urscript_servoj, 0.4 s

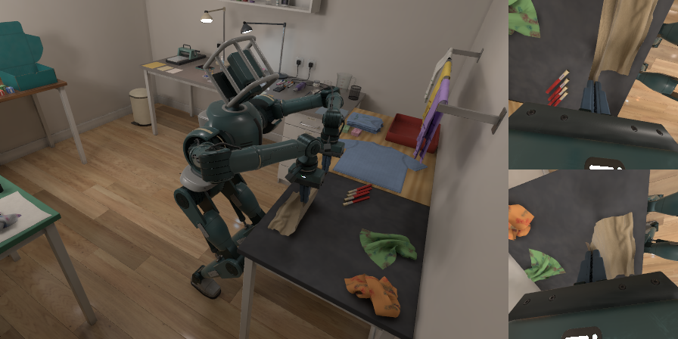R joints 125 42 -109 110 -68 82 153, 426 -157 945, 10 3 -99, -99 1 -10, 2. L joints 112 28 -92 104 106 -90 -15, 425 68 944, 9 -3 -100, -100 1 -9, 2. Torso joints 250. Base. Camera 635 -940 1592, -38 73 -57, 86 50 6
servoj([2.1890, 0.7333, -1.9071, 1.9201, -1.1934, 1.4369, 2.6780]) # right
rq_move(251) # right
servoj([1.9487, 0.4935, -1.6138, 1.8077, 1.8462, -1.5761, -0.2690]) # left
rq_move(251) # left
set_torso([0.250])
set_base([0.000, 0.000, 0.0000])

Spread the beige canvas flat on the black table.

servoj([2.0904, 0.6755, -1.9462, 1.7954, -1.2491, 1.3828, 2.6043]) # right
rq_move(255) # right
servoj([1.8820, 0.4593, -1.6798, 1.6906, 1.7866, -1.5118, -0.3656]) # left
rq_move(255) # left
set_base([0.000, 0.000, 0.0001])
